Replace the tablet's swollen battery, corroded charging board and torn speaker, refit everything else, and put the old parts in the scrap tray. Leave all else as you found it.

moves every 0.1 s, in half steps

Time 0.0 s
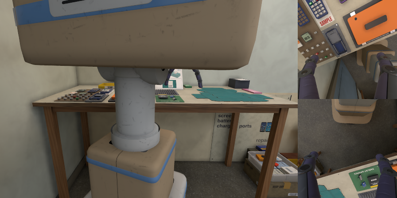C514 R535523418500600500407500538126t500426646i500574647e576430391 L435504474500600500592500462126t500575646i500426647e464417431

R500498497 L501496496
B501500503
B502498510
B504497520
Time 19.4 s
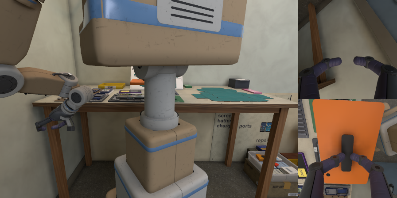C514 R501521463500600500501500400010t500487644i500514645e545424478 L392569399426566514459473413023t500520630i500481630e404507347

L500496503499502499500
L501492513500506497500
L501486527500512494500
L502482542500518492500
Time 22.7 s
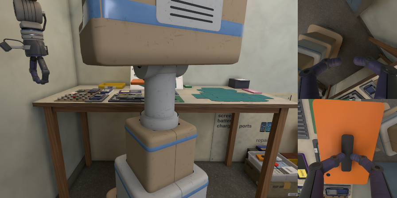C514 R502521464500600500500500400010t500487644i500514645e547424478 L402520389500600500420500560023t500520630i500481630e373431350

B502489468
B502486458
B502483450
B503480441
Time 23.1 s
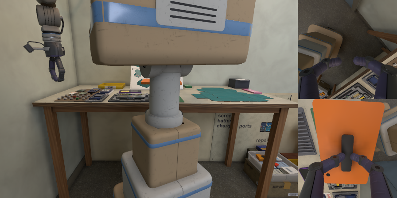C514 R518521467500600500488500401010t500487644i500514645e565424476 L410520405500600500427500569023t500520630i500481630e376431370

B503478435
B503476428
R504498499 B503475425
B503473422
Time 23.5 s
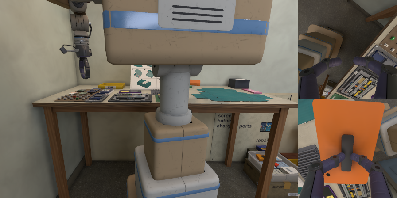C514 R547521469500600500467500406010t500487644i500514645e594424468 L428520431500600500444500583023t500520630i500481630e387431403

B503473421
B503473420
B503473420
B503473423
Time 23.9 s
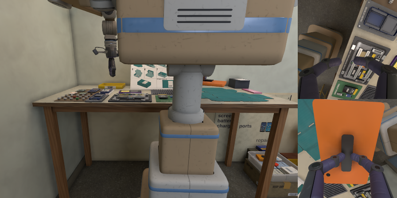C514 R579521463500600500446500416010t500487644i500514645e624424451 L454520454500600500464500593023t500520630i500481630e408431437

B503474425
B503477431
B502480438
B502481445
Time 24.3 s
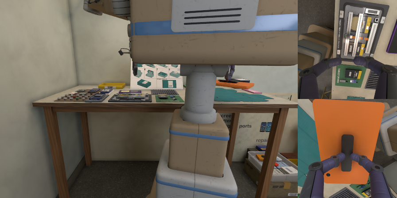C514 R605521452500600500429500429010t500487644i500514645e647424431 L481520470500600500485500599023t500520630i500481630e432431462

B502484453
B502487462
B501490471
B501494483
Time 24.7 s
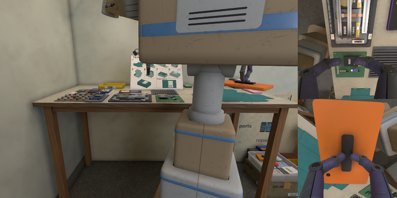C514 R619521444500600500421500438010t500487644i500514645e658424418 L498520475500600500497500600023t500520630i500481630e449431474

B501498492
hold
hold
hold
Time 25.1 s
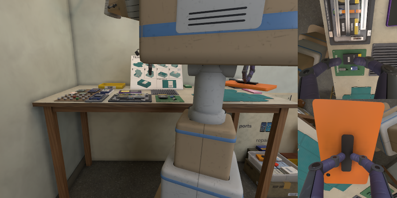C514 R620521443500600500421500439010t500487644i500514645e659424416 L499520476500600500498500600023t500520630i500481630e451431476

hold
L494502500
L482510507
L463522514
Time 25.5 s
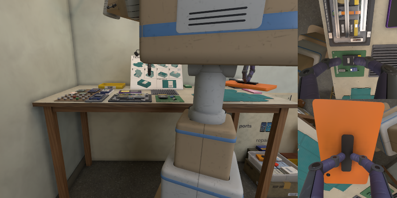C514 R620521443500600500421500439010t500487644i500514645e659424416 L498521477500600500498500600023t500520630i500481630e449432475

L447534521
L438544525
L435548528
L433550529
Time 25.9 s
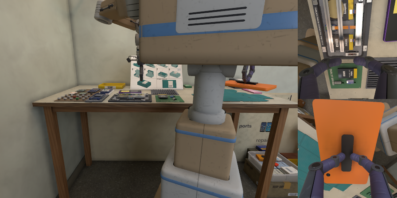C514 R620521443500600500421500439010t500487644i500514645e659424416 L485531483500600499498501600023t500520630i500481630e439440468

L433550529
L437552528503502500500
L445548523
L457540517
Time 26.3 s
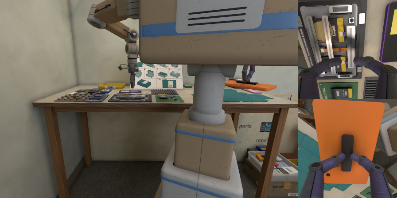C514 R620521443500600500421500439010t500487644i500514645e659424416 L471542489501600499499501600023t500520630i500481630e433446463

L473532510
L489524503
L499516499
L503510497e506510506
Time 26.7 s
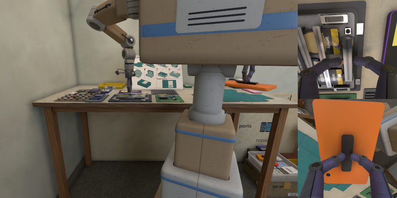C514 R620521443500600500421500439010t500487644i500514645e659424416 L467549491500600500499500600023t500520630i500481630e433448463

L503508497e506516503
L501506499e504510504
L500504497
hold
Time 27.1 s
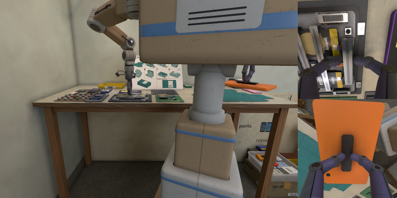C514 R620521443500600500421500439010t500487644i500514645e659424416 L467551491500600500499500600023t500520630i500481630e433449463

hold
hold
Lt500493500i500505501
hold
Li500505500
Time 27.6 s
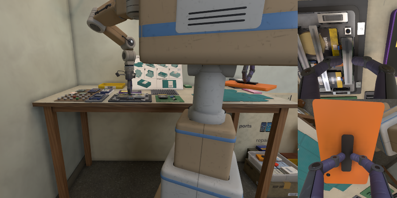C514 R620521443500600500421500439010t500487644i500514645e659424416 L468551491500600500499500600015t500516631i500484631e433449463

Lt500501499i500506499
Lt500498498i500506497
hold
Lt500495498i500506497
Lt500495497
Li500508496
